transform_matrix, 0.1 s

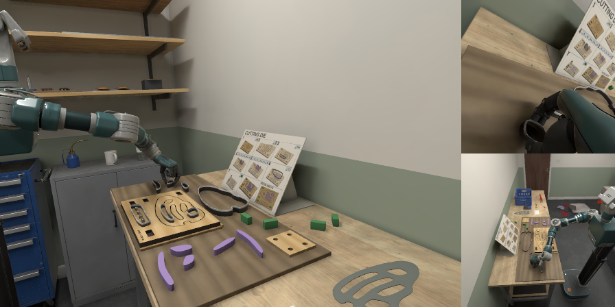R 609 93 38, 0 -1 -100, 87 -50 0, 27, tips 15 23 124, 24 65 125, 7 66 125, -10 40 65, -21 39 59. Base. Camera 252 -1223 416, 46 87 -19, 88 -47 -5
matrix: 0.495 0.869 0.001 0.609 0.869 -0.495 -0.008 0.093 -0.006 0.004 -1.000 0.038; gripper: 0.027; thumb: 0.015 0.023 0.124; index: 0.024 0.065 0.125; middle: 0.007 0.066 0.125; ring: -0.010 0.040 0.065; little: -0.021 0.039 0.059
base: 0.000 0.000 0.000

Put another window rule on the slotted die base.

matrix: 0.495 0.869 0.001 0.609 0.869 -0.495 -0.008 0.093 -0.006 0.005 -1.000 0.038; gripper: 0.010; thumb: 0.017 0.047 0.117; index: 0.022 0.054 0.122; middle: 0.006 0.056 0.121; ring: -0.010 0.040 0.063; little: -0.020 0.039 0.057
